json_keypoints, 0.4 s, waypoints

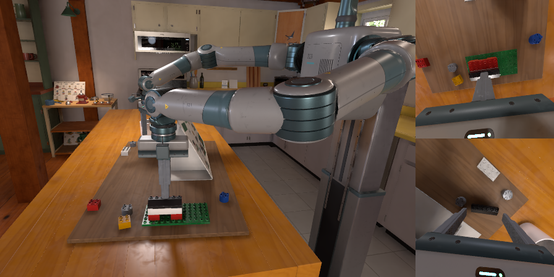R 745 -405 1036, 0 0 -100, 44 -90 0, 106. L 688 188 1056, 0 0 -100, -99 11 0, 0. Base. Camera 702 810 1430, -20 -93 -32, -98 20 3
{"right": {"points": [744.6, -405.7, 1156.2, 717.2, -348.6, 1036.3, 772.4, -462.4, 1036.1]}, "left": {"points": [687.9, 187.9, 1176.0, 677.9, 189.3, 1056.0, 697.8, 187.0, 1056.0]}, "base": [0.0, 0.0, 0.000]}

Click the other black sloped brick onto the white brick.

{"right": {"points": [744.9, -405.7, 1155.2, 717.0, -348.8, 1035.3, 773.1, -462.2, 1035.2]}, "left": {"points": [690.4, 202.6, 1174.3, 680.7, 203.8, 1054.3, 700.5, 201.5, 1054.4]}, "base": [-0.2, -0.1, 0.000]}
